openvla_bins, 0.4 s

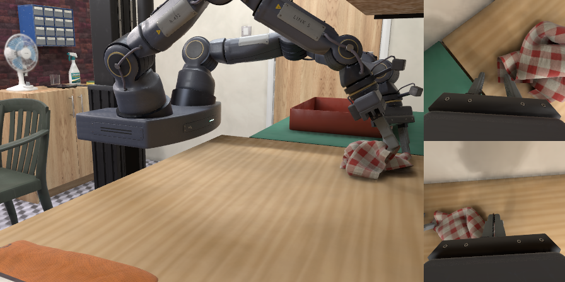R 395 2 858, 48 88 -3, -42 20 -88, 3. L 511 27 1074, 11 98 -14, -93 6 -35, 44. Base. Camera 281, 0 -97 -22

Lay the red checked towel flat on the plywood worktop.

128 128 128 128 128 128 2 133 124 143 128 128 128 102 128 128 128
